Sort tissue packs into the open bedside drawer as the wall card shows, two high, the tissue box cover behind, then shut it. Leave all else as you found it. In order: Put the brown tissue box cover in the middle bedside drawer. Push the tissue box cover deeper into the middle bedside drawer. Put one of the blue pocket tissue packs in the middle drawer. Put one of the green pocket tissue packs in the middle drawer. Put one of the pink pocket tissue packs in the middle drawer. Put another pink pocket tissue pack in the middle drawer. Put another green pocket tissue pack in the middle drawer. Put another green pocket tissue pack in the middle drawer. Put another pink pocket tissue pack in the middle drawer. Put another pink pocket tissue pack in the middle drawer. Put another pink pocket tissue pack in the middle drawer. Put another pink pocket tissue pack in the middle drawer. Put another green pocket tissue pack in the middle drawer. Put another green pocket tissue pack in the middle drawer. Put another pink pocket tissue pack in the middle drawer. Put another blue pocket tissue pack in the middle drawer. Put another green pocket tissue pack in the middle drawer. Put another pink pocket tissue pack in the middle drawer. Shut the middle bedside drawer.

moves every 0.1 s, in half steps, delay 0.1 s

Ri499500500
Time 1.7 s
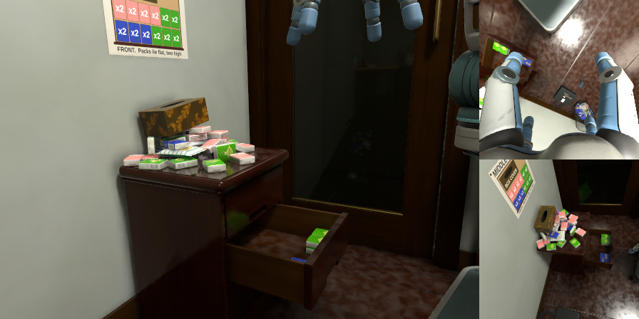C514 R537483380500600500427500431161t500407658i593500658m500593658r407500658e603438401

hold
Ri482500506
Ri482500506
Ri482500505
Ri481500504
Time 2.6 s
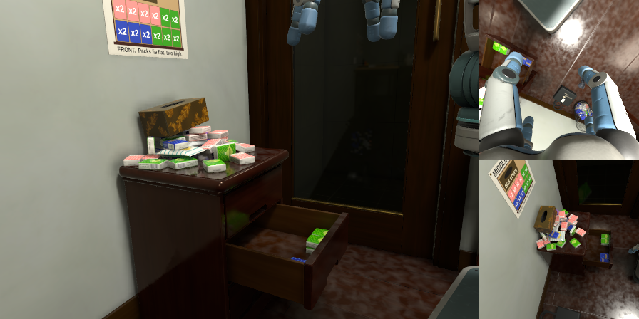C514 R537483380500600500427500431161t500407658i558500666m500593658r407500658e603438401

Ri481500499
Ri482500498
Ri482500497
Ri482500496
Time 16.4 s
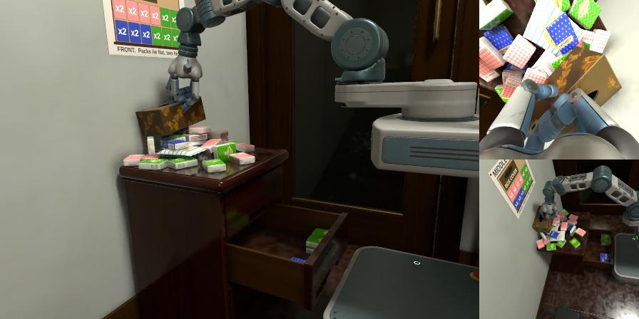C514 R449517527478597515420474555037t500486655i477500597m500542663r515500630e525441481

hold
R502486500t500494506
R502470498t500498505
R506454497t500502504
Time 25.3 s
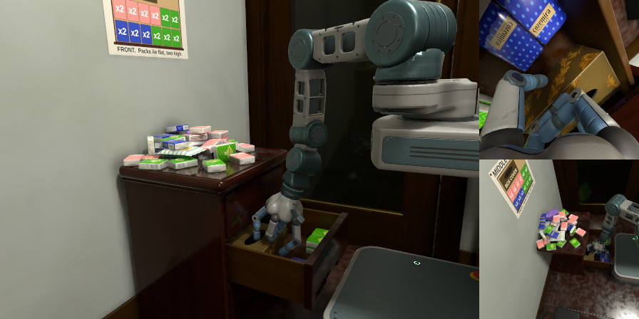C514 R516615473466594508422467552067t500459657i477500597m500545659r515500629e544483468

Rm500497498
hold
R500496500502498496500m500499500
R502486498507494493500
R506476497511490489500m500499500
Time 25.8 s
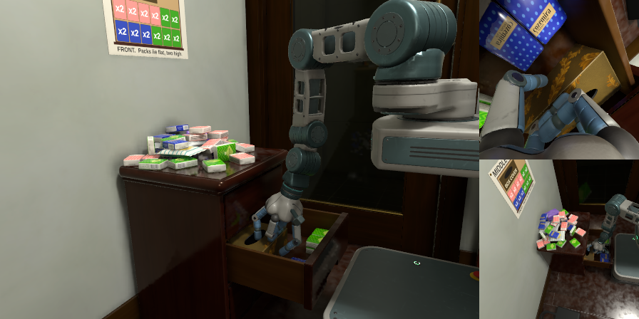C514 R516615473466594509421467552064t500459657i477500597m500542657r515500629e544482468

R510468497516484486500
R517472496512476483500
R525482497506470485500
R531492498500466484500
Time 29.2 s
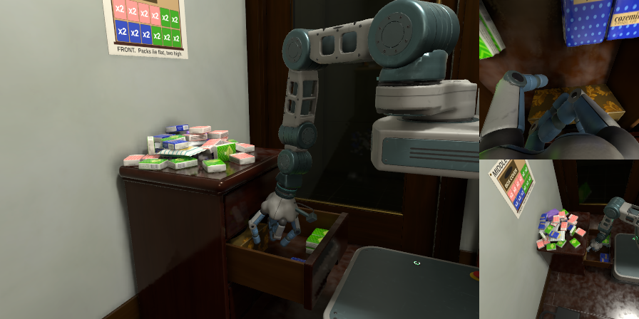C514 R516617480475596515404477486062t500459657i477500597m500540657r515500629e540483464

R530442483495496491500
R539420478497492494500
R541404475499490494500
R537398478498490496500e541398463
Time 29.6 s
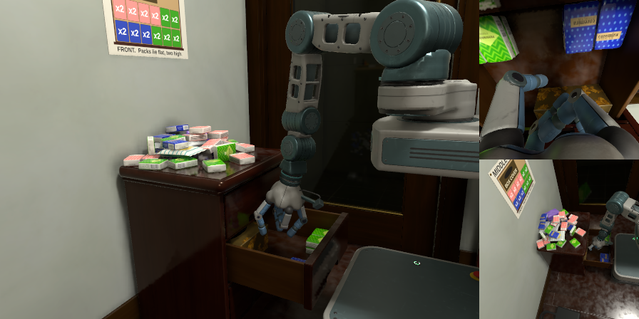C514 R522606477479597512403481484063t500459657i477500597m500540657r515500629e543471462

R524392483498488496500
R511388489498488496500
R503386492498488496500
R501386494497488496500
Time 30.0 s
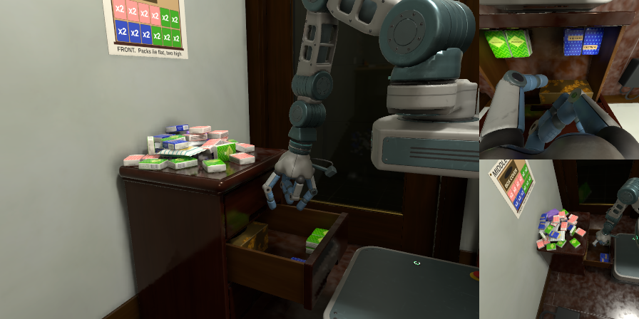C514 R528583473480598510404483476063t500459657i477500597m500540657r515500629e551449453

R498386496497488496500
R497386496498488496500
R497386496498486496500
R492386499498486496500
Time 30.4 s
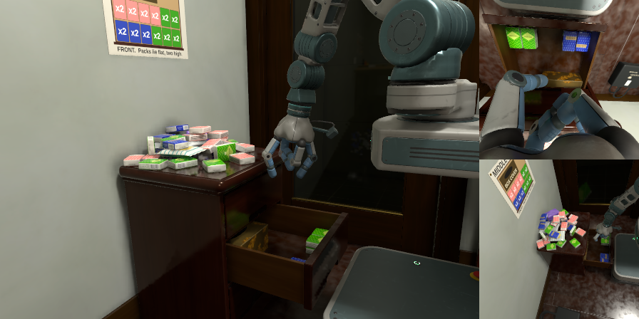C514 R528559472482598508406486468063t500459657i477500597m500540657r515500629e558431439

R479388504497486496500
R467392510497486494500
R447404520497484494500
R428418528498484496500
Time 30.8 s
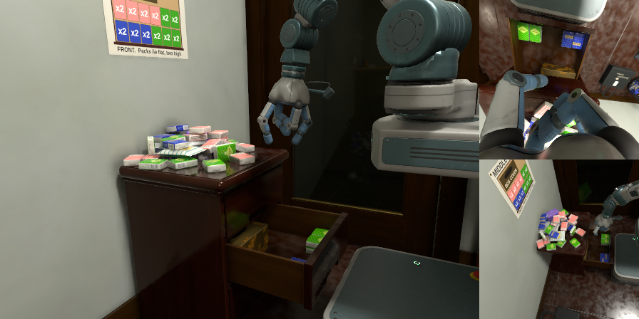C514 R524536472485599505409488459063t500459657i477500597m500540657r515500629e565422426

R411438536498484496500
R400456540498484496500e446526544
R394478546497486496500
R392490545498486498500
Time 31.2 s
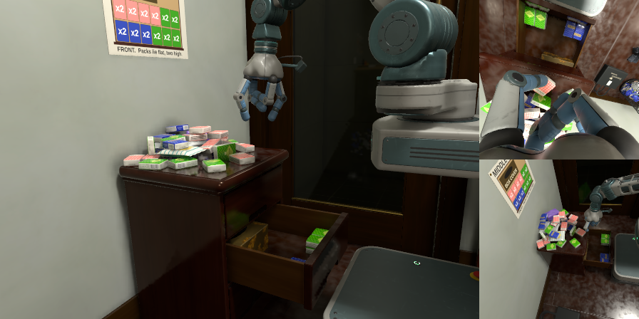C514 R507522479488599503414491449063t500459657i477500597m500540657r515500629e558423429

R391498549500488498500
R394498548500488498500
R394500546498488498500
R394502548498488498500
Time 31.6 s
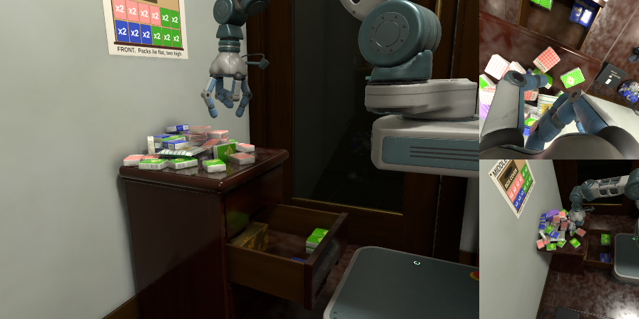C514 R485520488492600501419494441063t500459657i477500597m500540657r515500629e541431442

R394500548500488500500
R394500546500488500500
R396500546500488500500
R402502545500490500500
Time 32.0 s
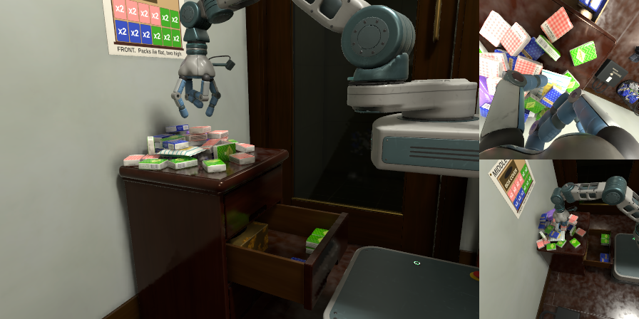C514 R463520498494600499424495435063t500459657i477500597m500540657r515500629e524443457

R425502535500492500500
R451500522
R476500511500498502500
R491500505
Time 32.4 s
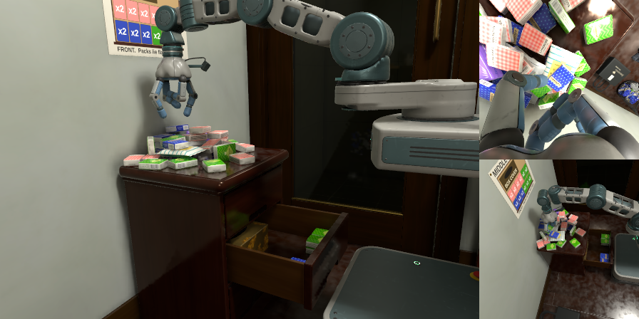C514 R447520505496600499428497430063t500459657i477500597m500540657r515500629e513457471

hold
hold
hold
hold
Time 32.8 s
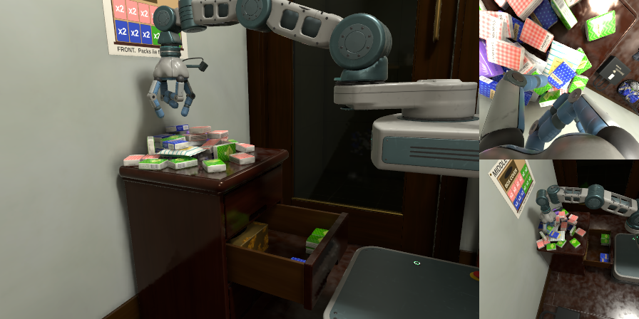C514 R446520506495600499429496430063t500459657i477500597m500540657r515500629e513457473

R500514500
R498534500500500498500e491528489
R496560498503500494500
R494578497503500494500
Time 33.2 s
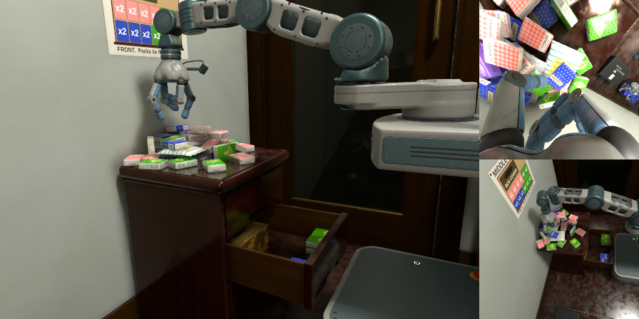C514 R446524506496600499429496430063t500459657i477500597m500540657r515500629e512460472

R494576497503500494500
R496564502
R498548500
R500536498
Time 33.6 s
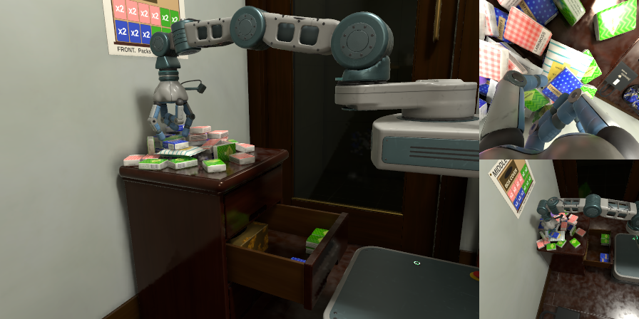C514 R445539505500600500428500430063t500459657i477500597m500540657r515500629e508470470

R500520500
hold
hold
hold
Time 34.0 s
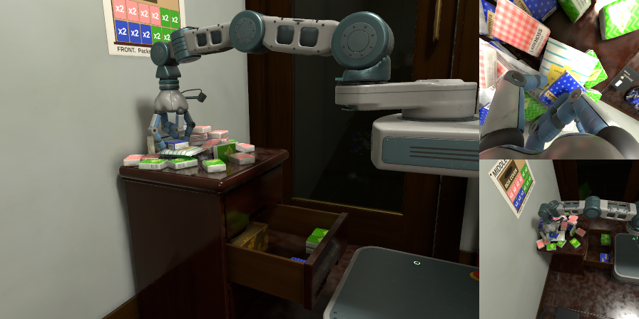C514 R445544505500600500428500430063t500459657i477500597m500540657r515500629e508471470

hold
Rt500515500m500492501
hold
Rm500491501
Rm500490500
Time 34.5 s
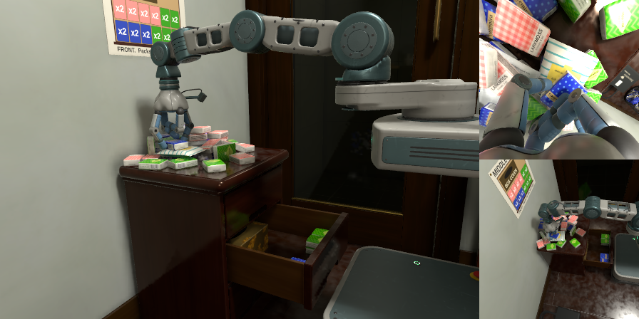C514 R445544505500600500428500430045t500471658i477500597m500535658r515500629e508471470

Rm500492499
Rt500501500
hold
hold
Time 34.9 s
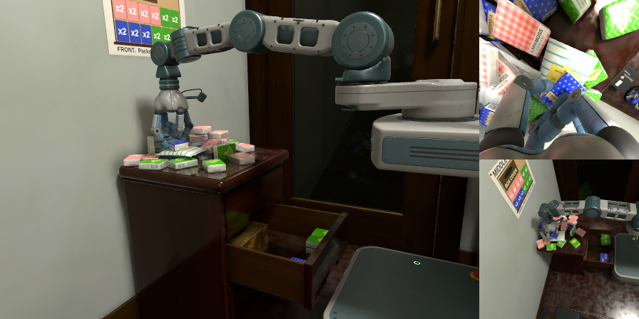C514 R445544505500600500428500430038t500472658i477500597m500530659r515500629e508471470

hold
hold
hold
R500498502
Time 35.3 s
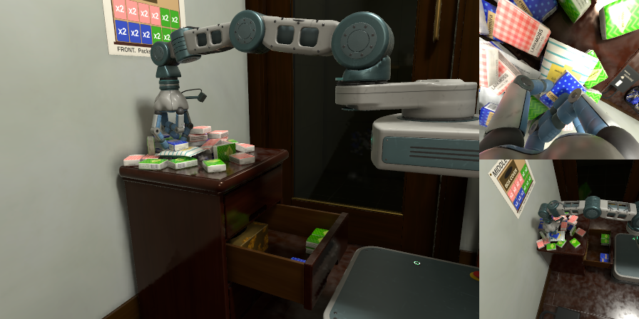C514 R445544505500600500428500430038t500472658i477500597m500529659r515500629e508471470

hold
hold
hold
hold
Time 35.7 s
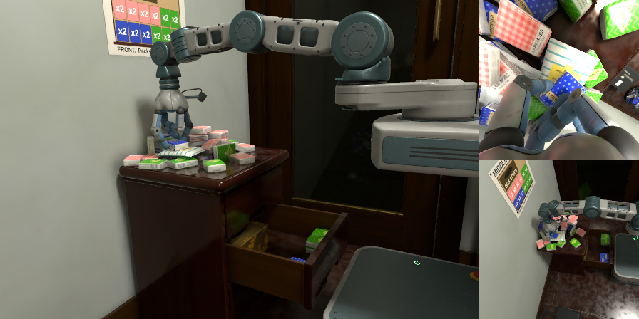C514 R445543506500600500428500430038t500472658i477500597m500529659r515500629e508471470

R500488498
R502472498
R509450495
R517438492
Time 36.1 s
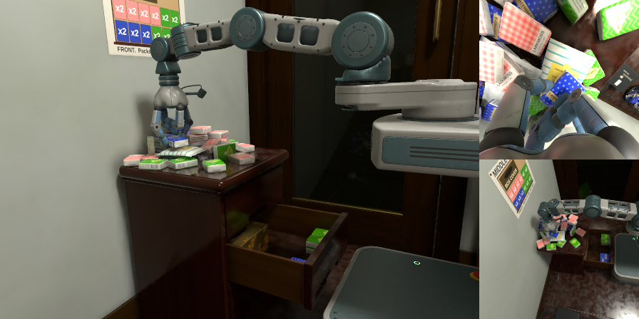C514 R445539505499600500428500430038t500472658i477500597m500529658r515500629e508470469

R519446490e515464480
R517466490e510480481
R509484495
hold
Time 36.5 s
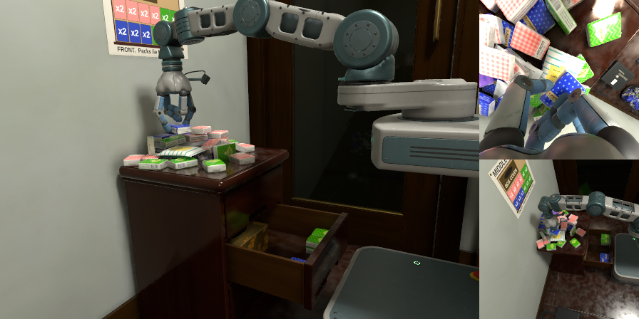C514 R449530503499600500428500430038t500472658i477500597m500529658r515500629e511463466

R500500500
hold
hold
hold
R515500494
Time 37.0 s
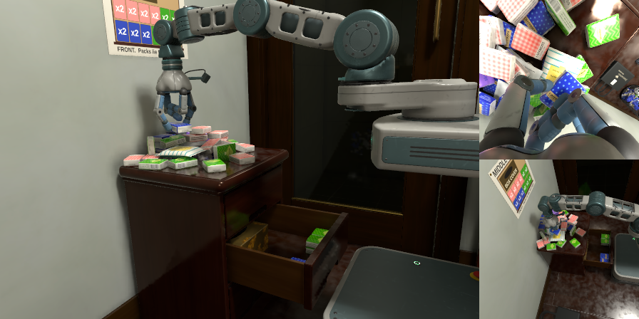C514 R449530503500600500428500430038t500472658i477500597m500529658r515500629e511462465

R536500486500498500500
R563498475500496500500
R587498466502496500500
R600498460502496500500
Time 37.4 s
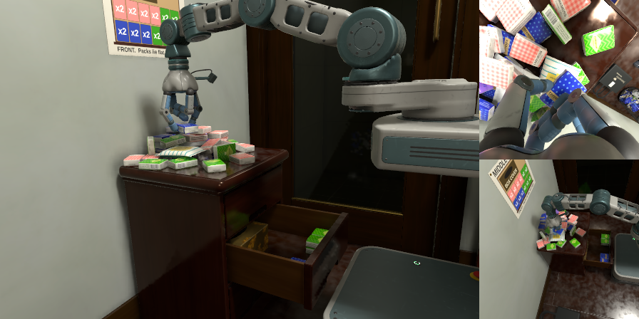C514 R456530500499600500429500429038t500472658i477500597m500529658r515500629e516456460

R604498458500496500500
R606498460500496500500e575452443
R606498458500494498500
R606498456502494498500
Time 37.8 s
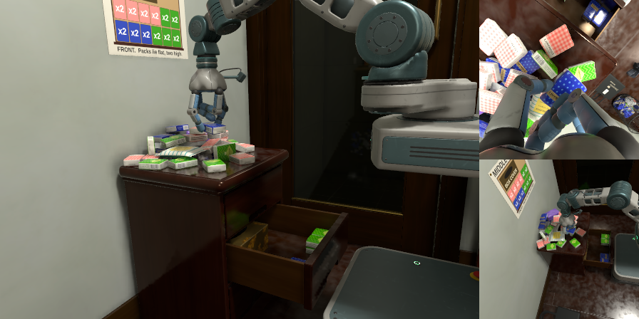C514 R477530492498600501431499427038t500472658i477500597m500529658r515500629e531444447

R606500460500496498500
R606504460500496498500
R603514462500494498500
R599528462500494500500
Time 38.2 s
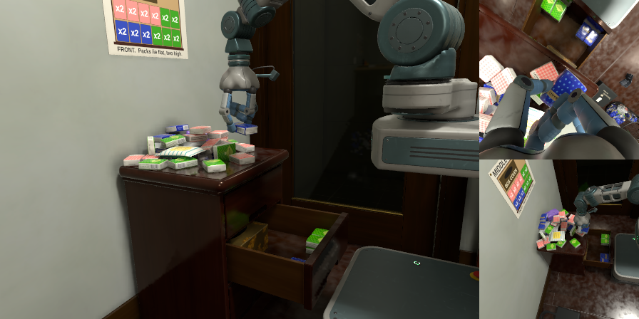C514 R499530483497600501434499425038t500472658i477500597m500529658r515500629e547434436

R595544465500494500500
R582564474500494498500e537502490
R567580480502492498500
R550596488502492500500
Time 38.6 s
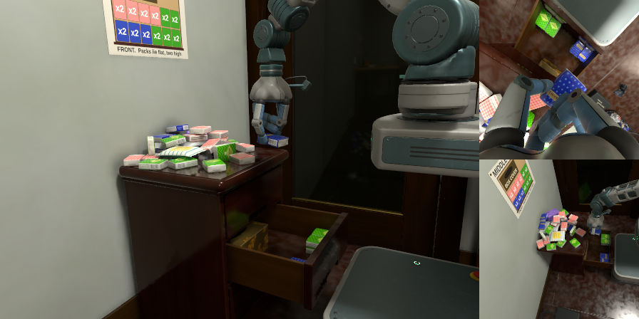C514 R519539476497600502438499422038t500472658i477500597m500529658r515500629e558430431

R533604494
R518608502500496500500
R507610505500494500500e470562547
R501612508502494502500e470572547
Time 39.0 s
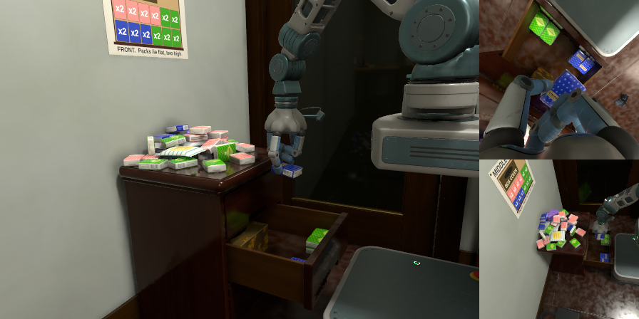C514 R527561475496600502441499419038t500472658i477500597m500529658r515500629e556438439

R499610508502496502500e470578545
R497610510502496500500
R497610510502496500500
R495608509502496502500
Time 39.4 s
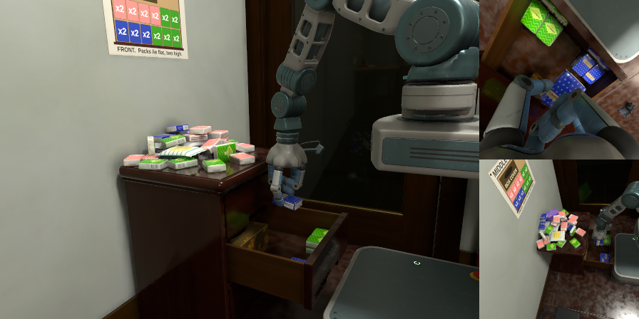C514 R527584476496600502444499417038t500472658i477500597m500529658r515500629e549455449

R493604511
R489598511
R485592510
R485584508
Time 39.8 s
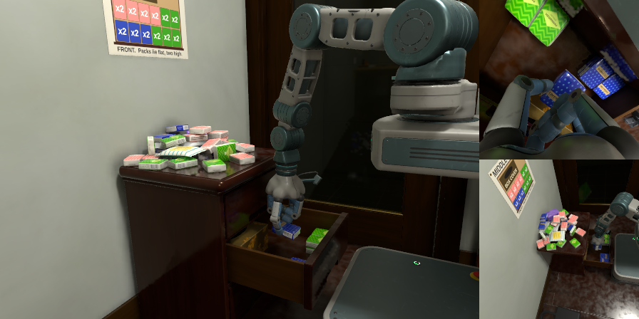C514 R526607478496600502446499416038t500472658i477500597m500529658r515500629e543474457

R487578508
R493568505
R500556502e503556492
R509536495500498498500
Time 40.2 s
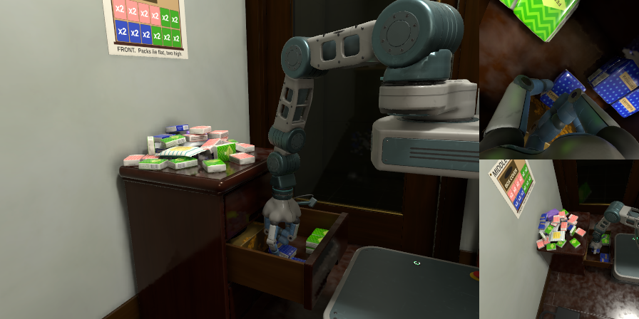C514 R523624479496600502446499416038t500472658i477500597m500529658r515500629e539489461

R520518488498498496500
R526506483495500491500
R528500481495500491500
R522500481495500491500
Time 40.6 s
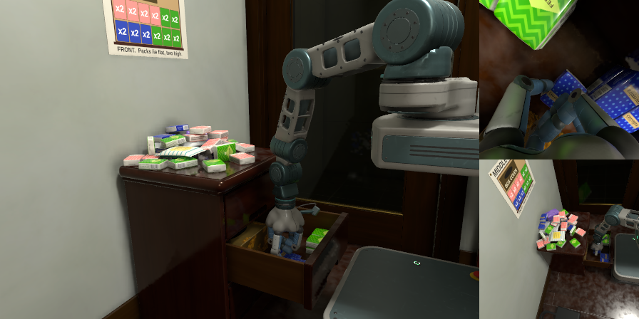C514 R527629477499600500446499416038t500472658i477500597m500529658r515500629e540494460

R518502482495500491500
R509502489
R503500494
hold
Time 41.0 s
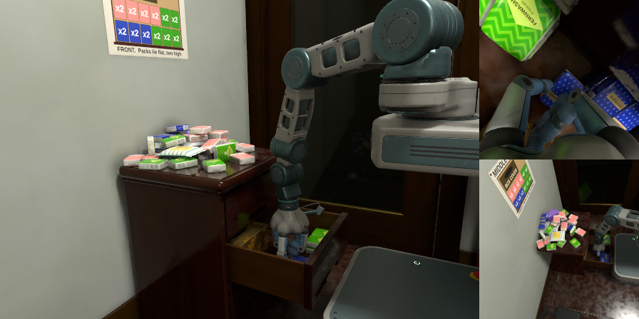C514 R531629474504600497447500416038t500472658i477500597m500529658r515500629e539494460

hold
hold
Rt500487500m500507499
hold
Rm500508499
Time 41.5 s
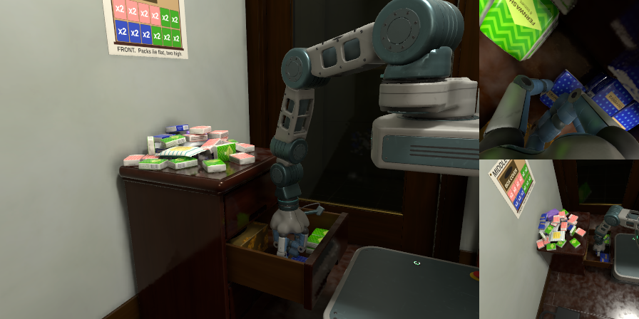C514 R531629474504600497446500416041t500470658i477500597m500530658r515500629e539494460

Rm500508500
Rm500506500
hold
hold
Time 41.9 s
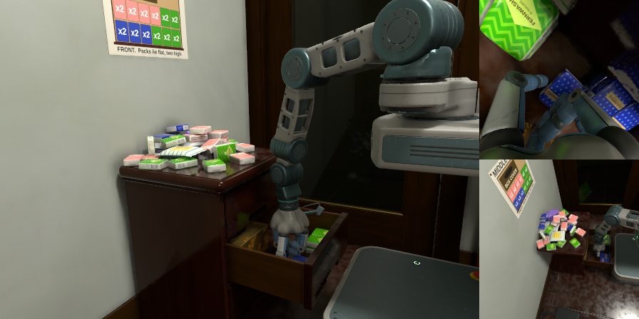C514 R531629474504600497446500416061t500459658i477500597m500539658r515500629e539494460

hold
hold
R493500505502500502500
R482500512503500506500
R470500518507498511500
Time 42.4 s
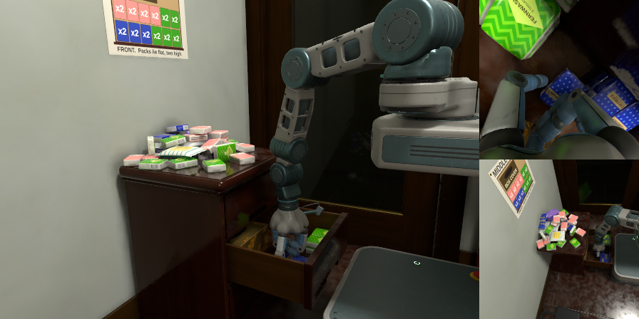C514 R530629474503600498446500416063t500459658i477500597m500541658r515500629e539494460

R463500524508496513500
R467500522507496511500
R478500515505498507500
R487500507503498504500
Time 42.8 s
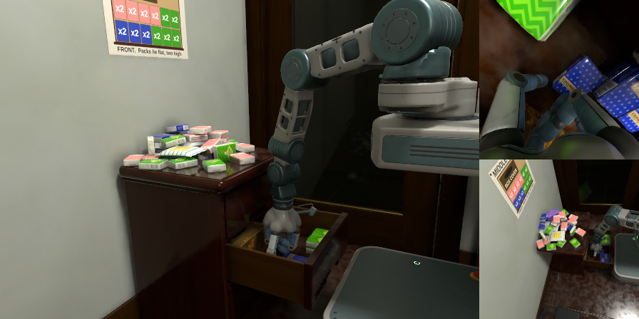C514 R523629479496600502448500414063t500459658i477500597m500541658r515500629e539495460

hold
hold
hold
Rt500511503m500493502
hold
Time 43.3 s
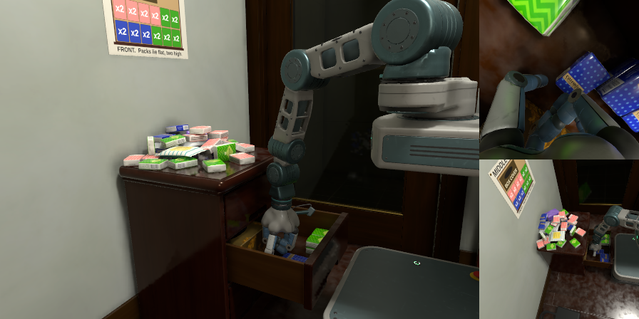C514 R522629479494600503449500414062t500459658i477500597m500541658r515500629e539495460

Rt500512502m500493502
R500500500t500516499m500493502
Rt500517497m500493501
Rt500518497m500492501
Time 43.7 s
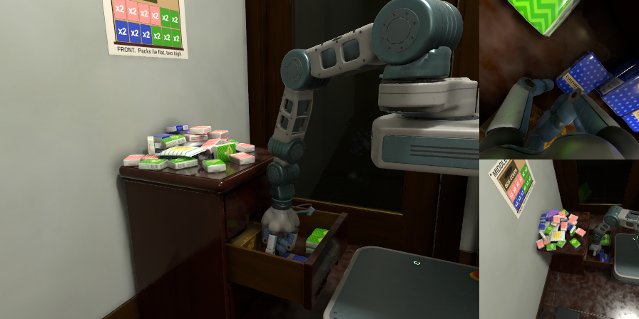C514 R522629479494600504449500414037t500476660i477500597m500533660r515500629e539495460

Rt500514496m500491500
Rt500504498m500491500
Rt500498500m500490499
Rt500495501m500489498
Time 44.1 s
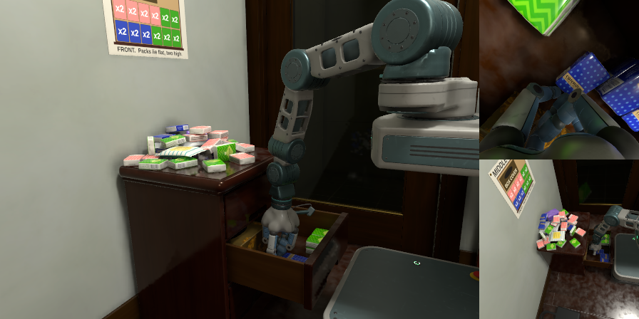C514 R522629479494600503449500414014t500491657i477500597m500524661r515500629e539495460

Rm500486495
Rt500498500m500486494
Rm500495498
R504500497m500502500
